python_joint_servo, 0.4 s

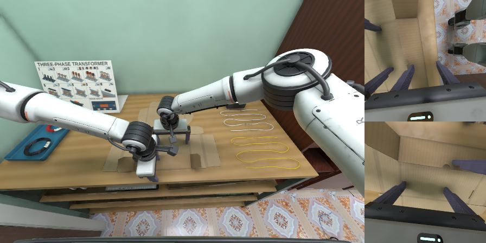R joints 98 -5 -123 76 -81 57 -104, 487 47 16, 15 1 -99, -4 100 0, 128. L joints 97 30 -119 124 -104 66 9, 348 109 28, 9 0 -100, -99 -5 -9, 75. Torso joints 401. Base. Head 0 47. Camera 146 -1 530, 68 0 -73, 0 -100 0
right.servo_j([1.705, -0.082, -2.151, 1.318, -1.421, 1.003, -1.823])
right.gripper.move(0.128)
left.servo_j([1.699, 0.528, -2.075, 2.157, -1.820, 1.151, 0.154])
left.gripper.move(0.075)
torso.move(0.401)
base.move(0.000, 0.000, 0.000)
head.move(0.001, 0.821)

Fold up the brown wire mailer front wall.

right.servo_j([1.682, -0.088, -2.163, 1.307, -1.425, 0.991, -1.827])
left.servo_j([1.725, 0.533, -2.069, 2.235, -1.860, 1.182, 0.236])
left.gripper.move(0.076)
torso.move(0.400)
head.move(0.002, 0.819)
